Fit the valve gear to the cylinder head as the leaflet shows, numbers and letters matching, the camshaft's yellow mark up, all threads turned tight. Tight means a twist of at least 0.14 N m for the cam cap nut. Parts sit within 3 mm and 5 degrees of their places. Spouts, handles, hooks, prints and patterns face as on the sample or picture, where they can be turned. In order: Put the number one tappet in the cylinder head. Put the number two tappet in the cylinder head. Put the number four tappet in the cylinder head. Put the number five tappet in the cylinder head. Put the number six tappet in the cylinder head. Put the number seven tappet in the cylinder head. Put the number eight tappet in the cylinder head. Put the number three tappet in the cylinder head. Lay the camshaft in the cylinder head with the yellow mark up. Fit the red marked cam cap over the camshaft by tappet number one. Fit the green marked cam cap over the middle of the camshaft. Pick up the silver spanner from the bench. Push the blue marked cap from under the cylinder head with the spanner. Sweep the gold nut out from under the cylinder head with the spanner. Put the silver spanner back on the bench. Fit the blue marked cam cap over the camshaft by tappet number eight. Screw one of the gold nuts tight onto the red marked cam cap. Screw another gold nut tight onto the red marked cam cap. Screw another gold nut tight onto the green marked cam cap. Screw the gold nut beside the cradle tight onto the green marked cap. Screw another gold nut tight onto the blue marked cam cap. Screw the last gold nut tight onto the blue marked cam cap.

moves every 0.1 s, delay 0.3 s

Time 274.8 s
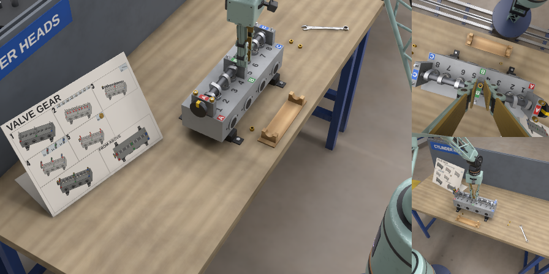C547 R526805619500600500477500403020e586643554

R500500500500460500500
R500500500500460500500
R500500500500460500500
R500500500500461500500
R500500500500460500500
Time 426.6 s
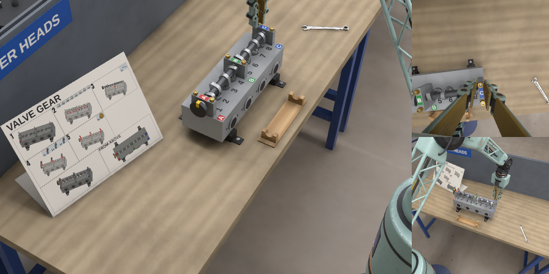C547 R538804667500600500560500580020e590658582

R500499500500461500500
R500500500500460500500
R500501500500460500500
R500500500500461500500
R500499500501461500500
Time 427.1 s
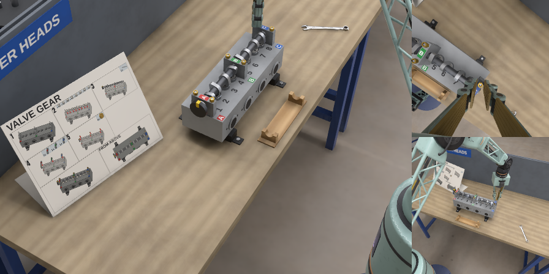C547 R538804667500600500488500599020e590658582

R500500500501461500500
R500500500500460500500
R500500500500460500500
R500500500500461500500
R500500500500461500500
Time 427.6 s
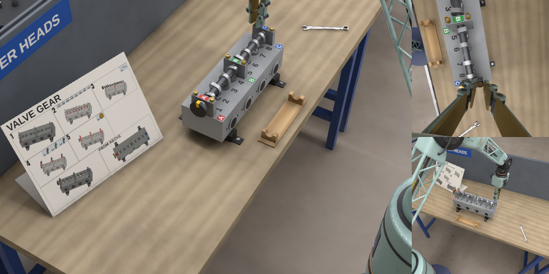C547 R538804668500600500423500564020e590658581

R500501500500464500480
R501500500500476500500
R500499500500489500500
R500500500500499500500
R500500500500508500500
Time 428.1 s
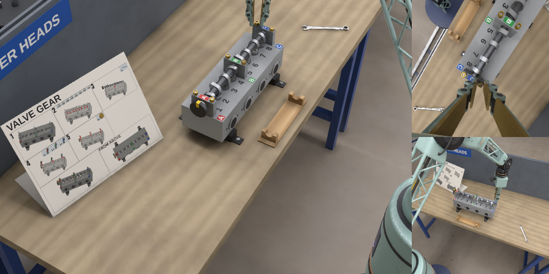C547 R538804667500600500400500507020e590658581

R500500500500522500500
R500500500500535500500
R500500500500540500500
R500500500500540500500
R500500500500540500500
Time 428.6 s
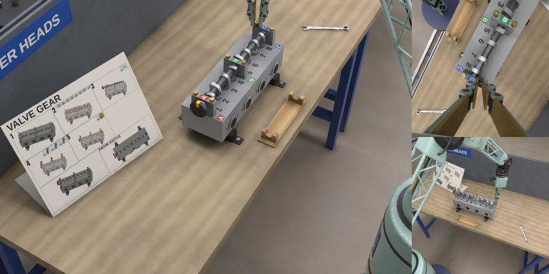C547 R538804667500600500405500532012e590658581

R500500500500540500500
R500500500500540500500
R500500500500540500500
R500500500500541500500
R500500500500541500500
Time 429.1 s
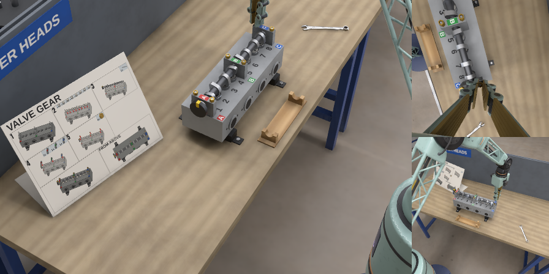C547 R538804668500600500454500589011e590658581

R500500500500540500500
R500500500500540500500
R500500500500540500500
R500500500500540500500
R500500500500540500500
